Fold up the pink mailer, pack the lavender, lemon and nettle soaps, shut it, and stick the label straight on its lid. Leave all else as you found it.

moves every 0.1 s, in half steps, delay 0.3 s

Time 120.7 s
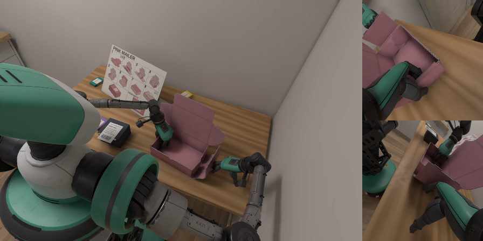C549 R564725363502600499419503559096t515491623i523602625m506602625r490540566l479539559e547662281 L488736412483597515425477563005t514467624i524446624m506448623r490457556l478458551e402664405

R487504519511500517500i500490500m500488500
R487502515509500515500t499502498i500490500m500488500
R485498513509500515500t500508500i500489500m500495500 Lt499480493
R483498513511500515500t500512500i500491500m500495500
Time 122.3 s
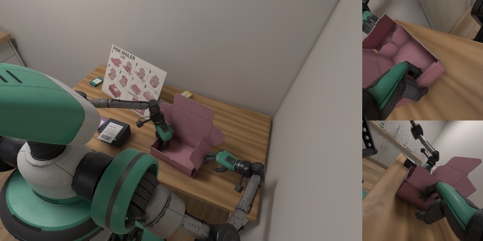C549 R550722375462588529429452552037t515522625i524572625m506574626r490540566l478539559e539679286 L488736412483597515425477563005t514467624i524446624m506448623r490457556l478458551e402664405

R490480507509500513500m500500501
R485476511511500515500
R481476513509500513500m500499500
R479478513506500508500
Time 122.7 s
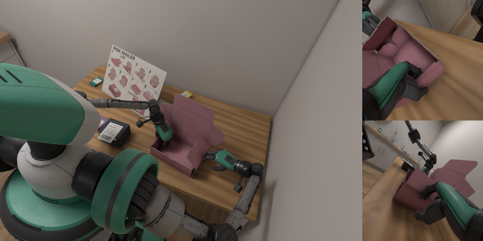C549 R548720377457585532432447550039t515521625i524573625m507577626r490540566l478539559e538680287 L488736412483597515425477563005t514467624i524446624m506448623r490457556l478458551e402664405

R477484515504500506500m499498499e498502496
R473492517m500497499
R473502519498500500500i500501500
R477512519496500494500m500499500
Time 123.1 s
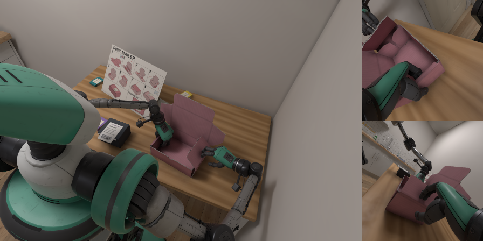C549 R544715379451579537437438547038t515521625i524572625m507576626r490540566l478539559e537682287 L488736412483597515425477563005t514467624i524446624m506448623r490457556l478458551e402664405

R483520519494500492500
R487528519492500492500
R489528519492500492500
R495518512496502494500
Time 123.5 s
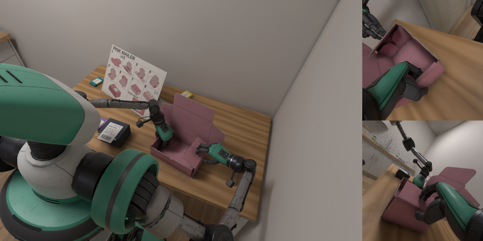C549 R538716383452580536435440547037t515521625i524573625m506573625r490540566l478539559e537682287 L488736412483597515425477563005t514467624i524446624m506448623r490457556l478458551e402664405

R498508504m500499500
hold
R500504502
R500504502498498498500i500497500m500499500
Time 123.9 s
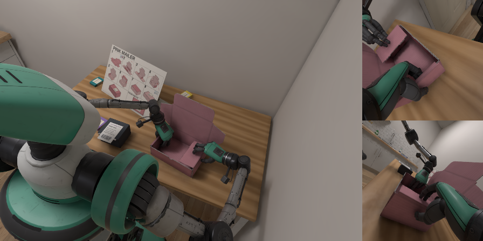C549 R537720386456584533433445550039t515519625i524573625m506574625r490540566l478539559e537683289 L488736412483597515425477563005t514467624i524446624m506448623r490457556l478458551e402664405

R496510504491494487500t500507499m500497500
R492516506483490477500t500509498m500496499r500500498l501500499
R492520506481488473500i500498499
R490522505480488471500t500507499r500500498l501500498
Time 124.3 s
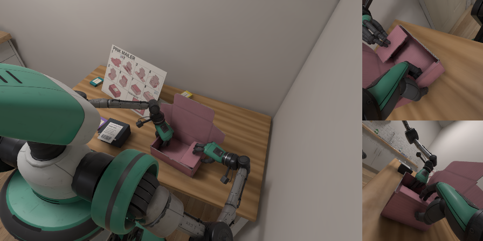C549 R536721386458585532431447550038t515520625i524572625m506574625r490540566l478539559e537682289 L488736412483597515425477563005t514467624i524446624m506448623r490457556l478458551e402664405

R490520505480492471500t500505500i500498500r500500498 Lt500479493m501500500
R490514505480494469500l500500499
R490510503480496469500t501506499
R492508504480498469500t501509499m500499500r500501499l500500499
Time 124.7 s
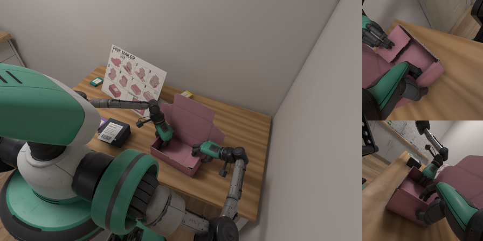C549 R536724386475595516419470550032t515523624i524570625m506571624r490540564l479539558e541678292 L488736412483597515425477563005t514467624i524446624m506448623r490457556l478458551e402664405

R494510504482500469500t501511498i500497499m500497499
R494512504482500469500t501512498i500496499m500496499r500501498
R492512504482500469500t501513497i499496499l500501499
R492516504482500469500t502514497i499497500m500497500
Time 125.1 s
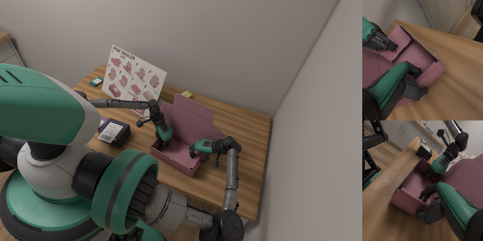C549 R536726386498600501414497551031t515523624i524569625m506570624r490541563l479539556e544674295 L488736412483597515425477563005t514467624i524446624m507447624r490457556l478458551e402664405

R494524504483500473500t502515497r500500498l500501498
R494532502485498479500t502516497i500498500m500497500
R496528502491498487500t502517496i500498499r500501497l501500498
Rt501514497i500499500m500498500l500501498
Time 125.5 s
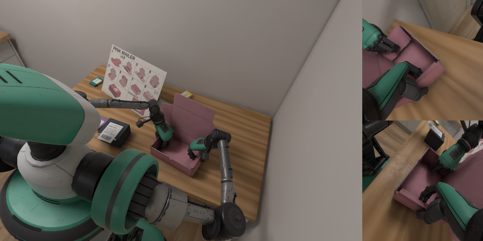C549 R536728386521597488417524551025t515525624i523565624m506566623r490541561l478540555e545674300 L488736412483597515425477563005t514467624i524446624m507447624r490457556l478458551e402664405

Rt501510498i501502500m500501500r500501498l500501498
Rt500507499i501503501m500502501r500501498l500501498
Rt500509499i500502501m500501501r500500499l501500500
R496512500498500498500t501519495i499495499m499495498r500500501 Lt500479492i498505499
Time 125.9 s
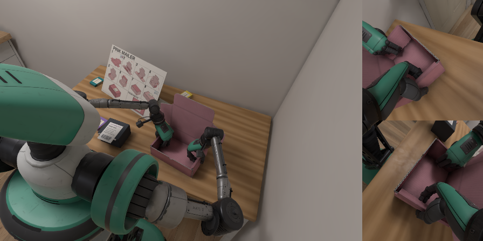C549 R536730386528595484419532549024t515526624i523564624m507565624r490542558l478541553e544675302 L488736412483597515426477563005t514467624i524446624m507447624r490457556l478458551e402664405

R496514500496500496500t502524493i499492498m499492497
R496514500494500494500t502524493i499492498m499492497
R496514502494500494500t503524493m500492497
R496514502t503524493i499493498r500500499
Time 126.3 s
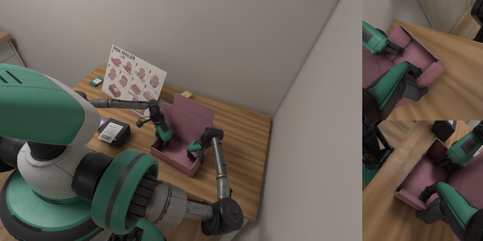C549 R536731386529594484419533549025t515526623i523565624m506566624r490542558l479541552e544675302 L488736412483597515425477563005t514467624i523446624m507447624r490457556l478458551e402664405

R496514500t503525492i499492497m500492497
R496514500
Rt503525491m500492497l500500499
R496512500t503526491i499492498r499500499
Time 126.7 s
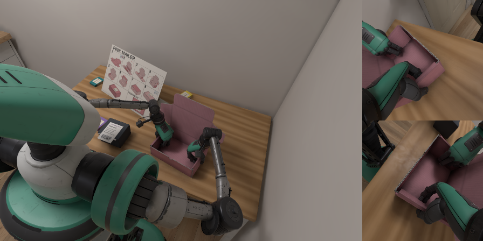C549 R537732385531593482420536548020t515529623i523563624m506564623r490543558l479541552e544675303 L488736412483597515426477563005t514467624i522445624m507447624r490457556l478458551e402664405

R496512500t503526490
R498512500m499492497r500501499
R498512500r500501499
Rt503525491
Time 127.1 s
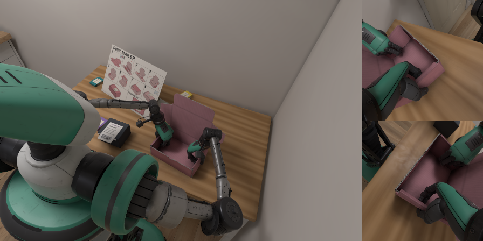C549 R537732385531593482420536548017t515530622i523562623m506563623r490542557l479541551e544675302 L488736412483597515426477563005t514467624i522445624m507447624r490457556l478458551e402664405

hold
hold
hold
R498510500500500502500
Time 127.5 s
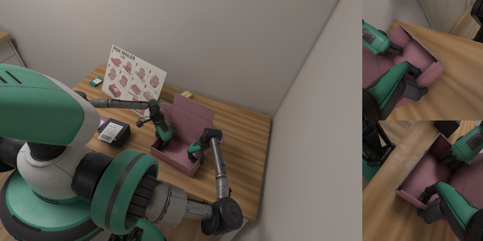C549 R537732385532593482420537548015t515531622i523561623m506562622r490543556l478541551e544675302 L488736412483597515426477563005t514467624i522445624m507447624r490457556l478458551e402664405

R502510498502500506500
R504510496504500508500
R504508496504500508500t503527490i499489497m500490497
R504508496503500510500m500489497
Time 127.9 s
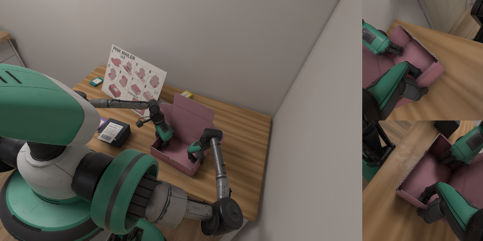C549 R538733385530594483420535548014t515532622i523561623m505562622r490543556l478541551e544675302 L488736412483597515426477563005t514467624i522445624m507447624r490457556l478458551e402664405

R504508496505500510500
R506508496505500512500t503527489
R506508496505502514500
R508508496507502514500m500493496
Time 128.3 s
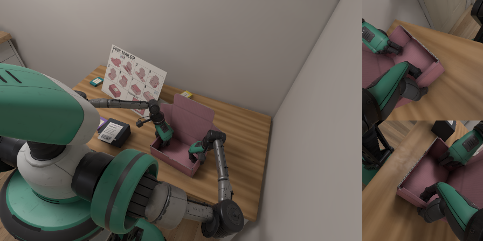C549 R538733385524596486417528549011t515533623i523559624m506560623r490544556l478541551e544674300 L488736412483597515426477563005t514466624i522445625m507447624r490457556l478458551e402664405

R510508495507502514500t504529488i499492497
R512510495507504516500i499493497m500495497
R512510495507504516500m500496499
R510512495505504512500m500496498r500499499
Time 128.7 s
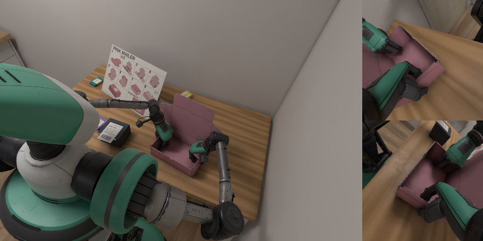C549 R537732385518598491415520549011t515531623i523557623m506557622r490545557l478541551e544674298 L488736412483597514426478563005t514466624i522445625m507447624r490456556l478458551e402664405

hold
R510512497
hold
hold
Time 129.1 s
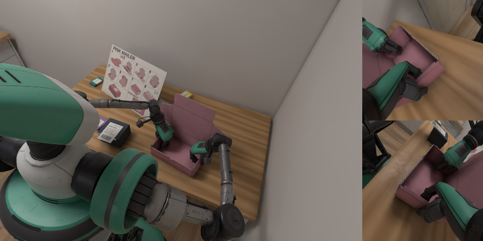C549 R537732385515599493414516549010t515530624i522555622m506555621r490546558l478542551e545674297 L488736412483597515426478563005t514466623i523445625m507447624r490456556l478458551e403664404

R510510497503506512500
R508506494e501496488
R508504494503506512500r500498499e503494488
R508502496505506514500
R508498498505506514500l500500499
R506496498505506512500r500499499
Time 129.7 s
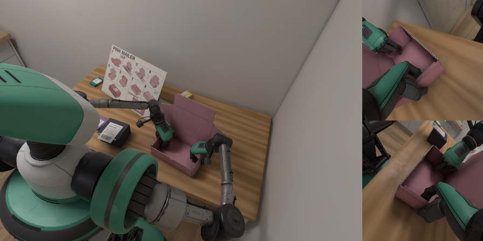C549 R538732384514599494414515549010t515530624i522555622m506555621r490546558l478542552e545673296 L488736412483597514426478563006t514466623i523445625m507446624r490456556l478458551e403664404

hold
Lt502480493m499503499
R506498500503506510500i500496499
hold
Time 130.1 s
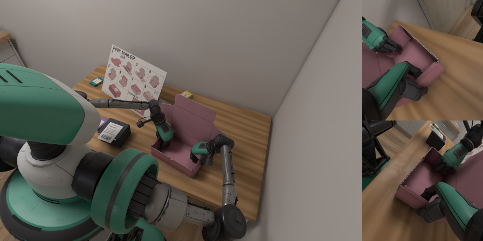C549 R537731384510599495414512549010t515529624i522555622m506554621r490546559l478542552e545673296 L489736412483597515426477563005t514466623i523445625m507446624r490456556l478458551e403664404

Rm500498500
hold
hold
R510498499 L492510502
